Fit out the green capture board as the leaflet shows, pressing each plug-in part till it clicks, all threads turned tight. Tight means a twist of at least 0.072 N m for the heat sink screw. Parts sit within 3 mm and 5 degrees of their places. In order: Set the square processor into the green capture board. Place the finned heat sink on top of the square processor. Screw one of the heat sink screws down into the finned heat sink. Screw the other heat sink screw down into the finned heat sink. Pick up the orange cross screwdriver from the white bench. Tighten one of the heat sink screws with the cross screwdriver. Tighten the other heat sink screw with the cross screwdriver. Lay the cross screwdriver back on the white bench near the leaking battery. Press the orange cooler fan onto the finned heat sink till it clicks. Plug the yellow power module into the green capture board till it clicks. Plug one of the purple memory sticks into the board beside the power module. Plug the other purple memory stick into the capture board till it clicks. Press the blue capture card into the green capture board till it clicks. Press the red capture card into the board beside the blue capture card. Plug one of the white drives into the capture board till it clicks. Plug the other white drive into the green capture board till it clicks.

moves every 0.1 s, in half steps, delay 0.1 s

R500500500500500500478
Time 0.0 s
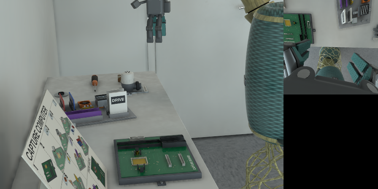C518 R516576635500600500515500599112e578483731

R497502503
R491506510500498500500
R477514520500494500500
R465522533500492500500
R451534549500488500500e469528534
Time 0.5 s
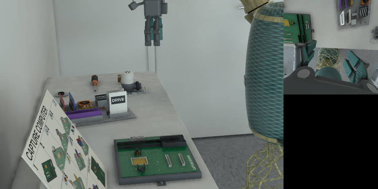C518 R514577637500600500513500599090e577484733

R439542561500484500500e461538545
R429552571500478500500e456544549
R426558574501474502500e454550550
R426562574501474502500e454554550
R426564574501474502500e457556547
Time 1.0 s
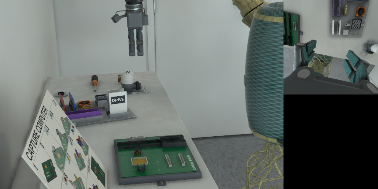C518 R495591656501600499493501600090e566495745

R429568569503474501500e457556540
R437572562503476501500
R450570551501480502500
R464562538501486502500
R478548522501490502500e479530512
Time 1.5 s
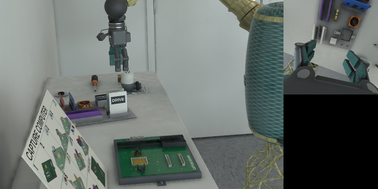C518 R479610674500600500472501596090e555510756

R488534508
R496520501
hold
R502500499500498500500
hold
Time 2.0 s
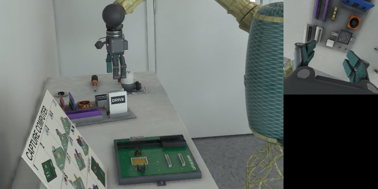C518 R476617676500600500469500595090e552514758

R500500500500500500500
hold
hold
hold
hold
R504498499
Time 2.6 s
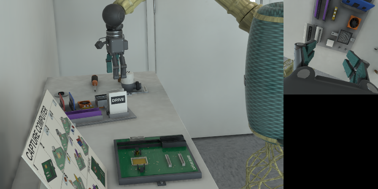C518 R476617676500600500468500595090e552514758

R508500499
R511518501
R513540502
R509562501e481522500
R503572501500500500460e474530498
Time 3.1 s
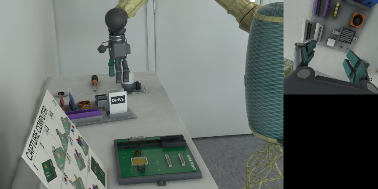C518 R479623676500600500468500595090e551515758

R502572499e473528495
R501572502e475526490
R497566503
R498532501
R504508499
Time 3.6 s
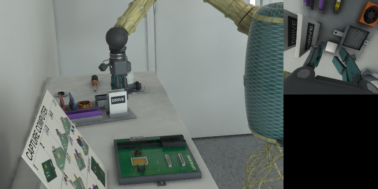C518 R479639676501600499468501595047e545522757

R502502499
hold
hold
hold
hold
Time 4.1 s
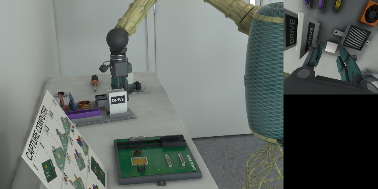C518 R479640676500600500468500595050e545522756

hold
hold
hold
hold
hold
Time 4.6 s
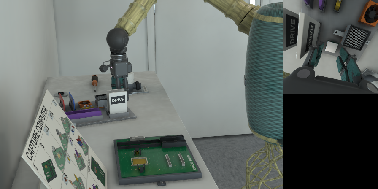C518 R479640676500600500468500595050e545522756

hold
R500506500
R500514500
R500522500
R500524500
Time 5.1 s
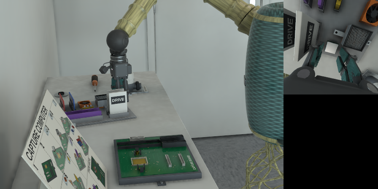C518 R479642676500600500468500595050e544522756

R500520500
R500512500
hold
hold
R500500500500500500460
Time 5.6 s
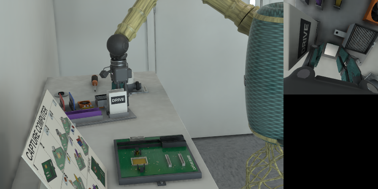C518 R479646676500600500468500595050e543524755

R500500500500500500460
R500500500500500500460
R502500499500500500464
hold
R499500498
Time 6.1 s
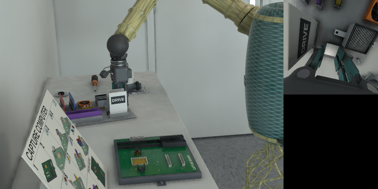C518 R479646676500600500468500595035e543524755

hold
hold
hold
R500484500e503500509
R500466500
R500442500
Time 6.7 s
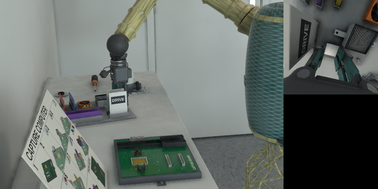C518 R479645676500600500468500595035e543524756

R501424497e526470508
R501404485500496500500e527468505
R500394470500492500500e525466492
R500402439499490498500e510470467
R498418410501488497500e493476443
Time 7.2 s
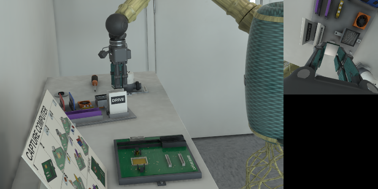C518 R479623673500600499465500594035e550516757

R498442389502484499500e480484424
R497460380500484500500e473492416
R499478375498484501500e469500411
R499492375498484501500e466508408
R500508377498484501500e466516408
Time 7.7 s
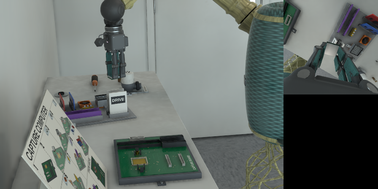C518 R478608647501600500454500589035e544512736

R499518386498486501500e467522412
R498530410499490503500e471526428
R499540435499492503500
R500536464498494501500
R501528485
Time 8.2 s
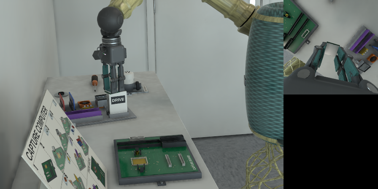C518 R477613617500600500443500582035e536518714

R501514496
R500504500
hold
hold
B500500504
B501500518
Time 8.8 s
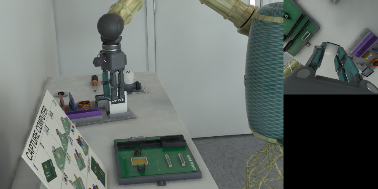C518 R477617615500600499442501581035e534519712

R501500497 B501500535
B502500550
R501500496 B502500559
B502500561
R502500499 B502500556
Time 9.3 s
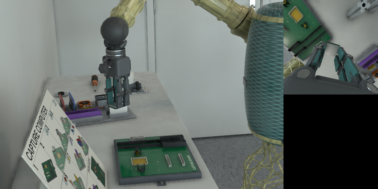C518 R483617590500600499431501572035e526519695

R502498499 B502500545
B501500528
R499498504
R498498507
hold
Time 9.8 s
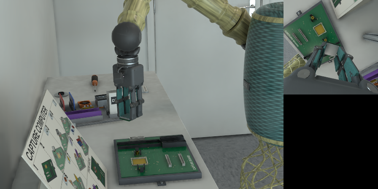C518 R492617568500600500422500562035e520519677

hold
hold
hold
hold
R502492495500504500500
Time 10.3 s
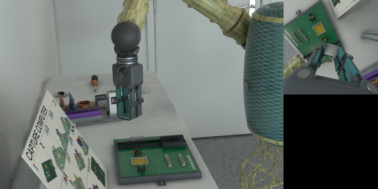C518 R492617569500600500422501562035e520519678

R507486485500510500500
R517488464500520500500
R526500447500530500500
R532524434501544502500e526498428
R532544432501554502500
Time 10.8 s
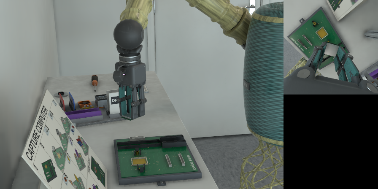C518 R495615562501600500432501573035e523517671

R527564444498558501500
R520574459498558501500
R513576476498550501500e512518449
R506570487498538501500e504520463
R502552495498522501500e502514476
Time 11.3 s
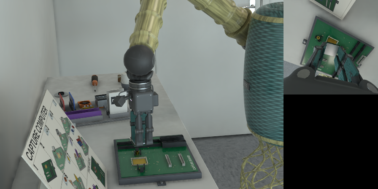C518 R501631549500600500473500596035e529520651

R502532499498510501500e500510487
R503514501500504500500e499504496
Re499502498
hold
hold
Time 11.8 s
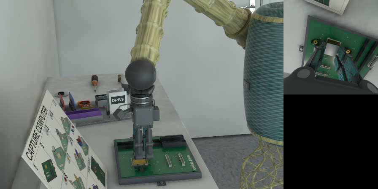C518 R502641548500600500488500599035e529523648

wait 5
R496508501
R492518503
R494518502
R498512501
R500508500
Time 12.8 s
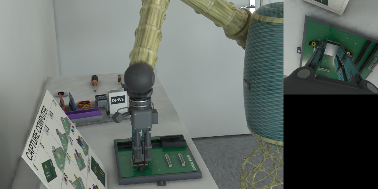C518 R501644548500600500488500599035e528524647

R500508500
R500508500
R500506500
hold
hold
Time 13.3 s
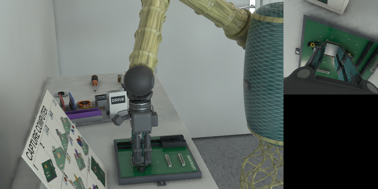C518 R501645548500600500488500599035e528525646

R500502500501502502511
R502500499
R502498499
hold
hold
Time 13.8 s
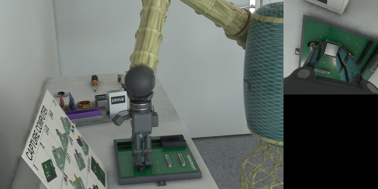C518 R501645548500600500489500599046e529525646

hold
hold
hold
R500488500500498500500
R499474503500496500500e497492516
R496458514500492500500
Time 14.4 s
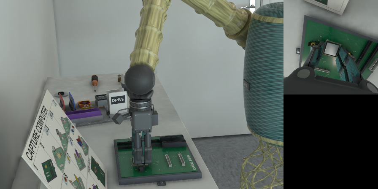C518 R501644548500600500488500599046e529524646

R490446533500486500500
R482440559500478500500
R476440582499472498530e480468596
R468450602499466498500e473476613
R465460612502462499500e475482617
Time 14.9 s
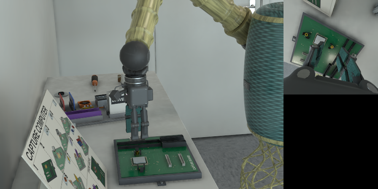C518 R497629563500600499469501595058e527516662

R465466614502458499500e476490620
R464472616502456499500e479496622
R463480619502454499500e480504621
R463484619502454499500e485510622
R463486619502452499500e489516620
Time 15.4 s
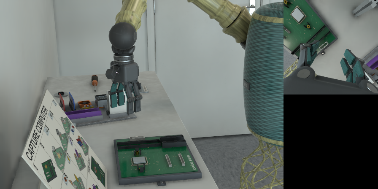C518 R487621595500600499433501574076e521514696

R463488621502452499500e493520621
R463492621502452499500e496526618
R463496621502450499500e499530614
R463500619502450499500e504532611
R463500619502452499500e509534607
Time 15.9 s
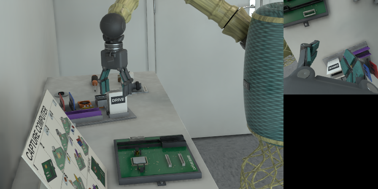C518 R478618628500600499407500536076e521520729

R463502621502454499500e515538605
R463504619503456501500e520538601
R463508619503458501500e522540594
R465512618502460499500e524542589
R465518614502464499500e524542583
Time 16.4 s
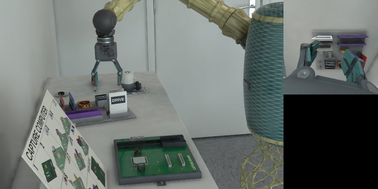C518 R468620660500600499400500494076e526530759

R467524607502468499500e523540572
R473534588502474499500e518538557
R479542567503482501500e512534540
R489550536503490501500e500526519
R497550510e491520503
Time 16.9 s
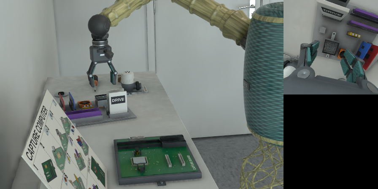C518 R461629685500600499405500470076e531541777

R499540498
R501526497
R501512497
hold
hold
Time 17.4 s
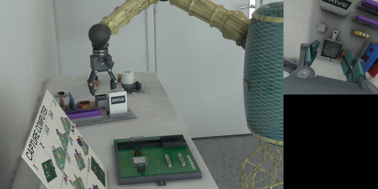C518 R461637685500600500405500469076e530545777

hold
R502500499
hold
hold
hold
R501500497
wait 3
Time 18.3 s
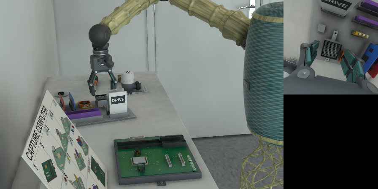C518 R461637685500600500405500469076e529545777

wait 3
R500508500500498500500
R497518499
R497528499
R500532500
R502528499
R502520499
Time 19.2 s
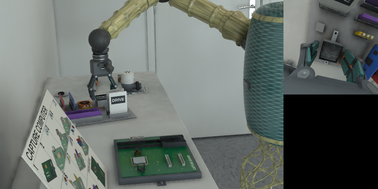C518 R460642685500600500405500468076e528546776

R500510500
Re499510504
hold
hold
R501498497
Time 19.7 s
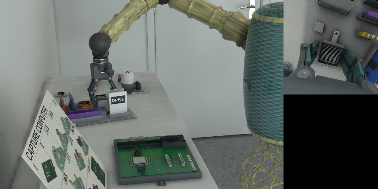C518 R461645685500600500405500468076e527548776

R501498497500500500460
R501500497500500500460
R500500500500500500460
R500500500500500500460
R500500500500500500490
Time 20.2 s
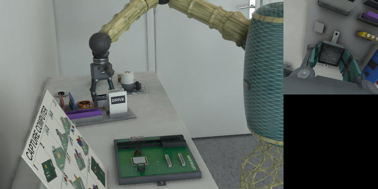C518 R461645685500600500405500468058e527548776

R500500500500500500490
R500500500500500500490
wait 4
R501488497
R499474496
R492454484
R487440469
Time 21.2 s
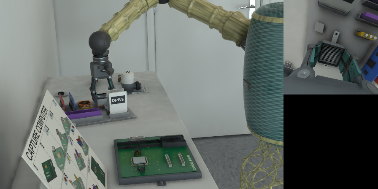C518 R461644685500600500405500469057e528547776

R476434443500502500500e482472455
R467434418500504500500e468474433
R464442400500504500500e460474414
R464452390500504500500e458476404
R466460385e460480397
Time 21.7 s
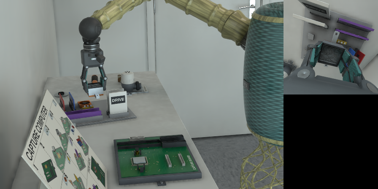C518 R454628670500600500405500470057e521540761

R472466383499504503500e464484396
R480472380499506503500e469488397
R489474377e472492393
R497480374500504500500e476494394
R506484375500506500500e481496395
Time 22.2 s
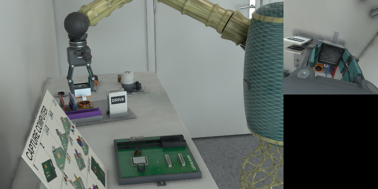C518 R446618635501600500403501474057e511536733

R516488376499506503500e488494398
R527490376499504503500e494496403
R537494381499504503500e497496406
R549498384498506501500e501496411
R559502389500506500500e507494415
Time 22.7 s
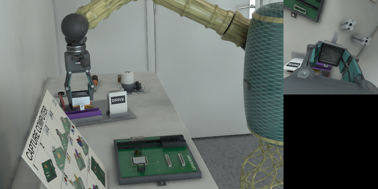C518 R451615601500600500402500479057e508535704

R565506395500504500500e510494418
R573510399498504501500e512494424
R581514404498504501500e513494428
R588518411500504500500e516494431
R590520416500504500500e518496435
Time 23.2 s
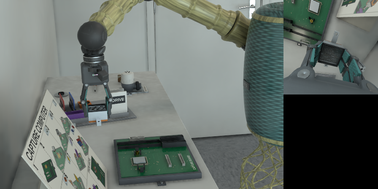C518 R469618572500600500401500484057e510533682

R590526424498504501500
R585532435
R575536447499502498500
R562540459499502498500e509510459
R543540472e503514472
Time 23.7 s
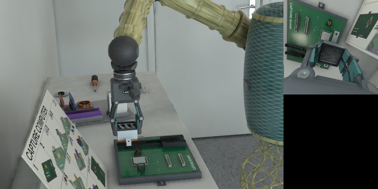C518 R490625554500600500401500486057e515533664

R528538484500502500500e499516479
R514528493
R506520498
R500510500
hold
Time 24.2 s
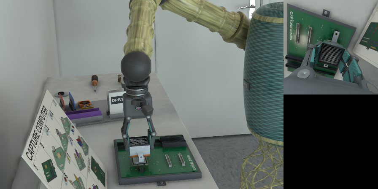C518 R499635548500600500401500488057e515536659

hold
R502498499
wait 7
R501498502
hold
hold
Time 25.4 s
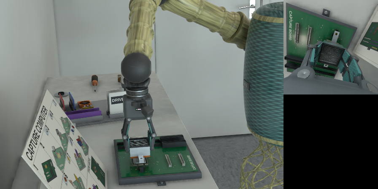C518 R499636548500600500401500488057e515536659

R500498500
hold
hold
R500498500
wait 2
R499500498
R501504496
R501506497
R500508500
R500508500
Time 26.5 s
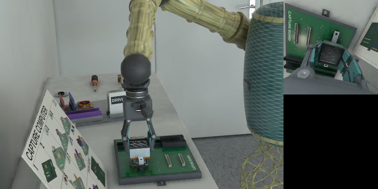C518 R499637547500600500401500488057e515537658

R500510500
R500510500
R501510502
R500508500
R500506500
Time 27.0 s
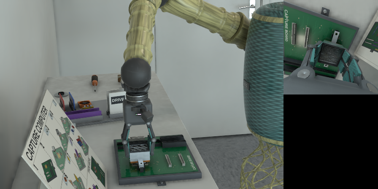C518 R499640547500600500401500488057e515538658

hold
hold
R500500500498500501512
hold
R500498500500500500500
